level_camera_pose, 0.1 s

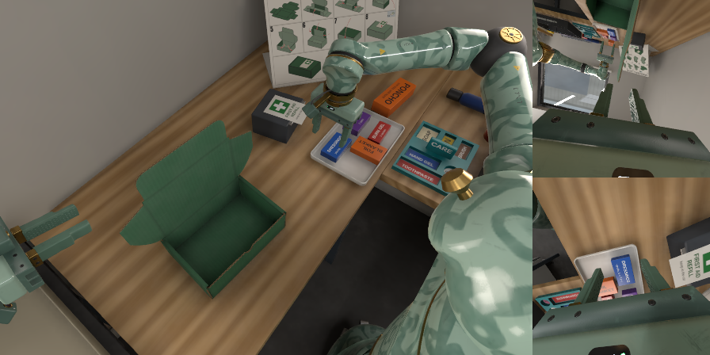R 142 614 551, -2 100 0, -79 -1 62, 66. L -301 443 231, 67 24 70, -73 1 69, 30. Base. Camera 724, -2 82 57, 100 2 0
R535654388498600500421499562066 L425611308567524570427501569030 B500500500

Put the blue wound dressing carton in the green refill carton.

R542660394499600500421499561066
